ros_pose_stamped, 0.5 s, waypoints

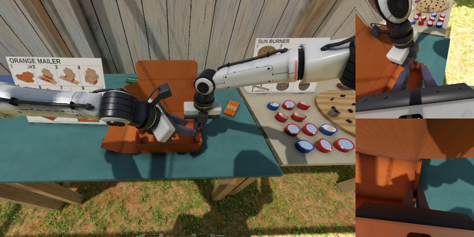R 491 -87 29, 0 0 -100, 2 -100 0, 9. L 436 -38 137, 35 -63 -70, -87 -49 1, 39. Base. Head 0 48. Camera 148 0 505, 67 0 -74, 0 -100 0
right_pose: {position: {x: 0.4906, y: -0.0873, z: 0.0294}, orientation: {x: -1.000, y: -0.008, z: -0.002, w: 0.001}}
right_gripper: {position: 0.0088}
left_pose: {position: {x: 0.4359, y: -0.0379, z: 0.1372}, orientation: {x: 0.797, y: -0.462, z: 0.335, w: 0.198}}
left_gripper: {position: 0.0388}
base: {forward: 0.0000, left: 0.0000, turn_left: 0.000}
head: {pan: -0.001, tilt: 0.838}

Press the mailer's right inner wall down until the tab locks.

right_pose: {position: {x: 0.4902, y: -0.0869, z: 0.0251}, orientation: {x: -1.000, y: -0.008, z: 0.000, w: 0.002}}
right_gripper: {position: 0.0000}
left_pose: {position: {x: 0.4508, y: 0.0898, z: 0.1308}, orientation: {x: 0.895, y: -0.341, z: 0.248, w: 0.147}}
left_gripper: {position: 0.0390}
head: {pan: -0.002, tilt: 0.836}
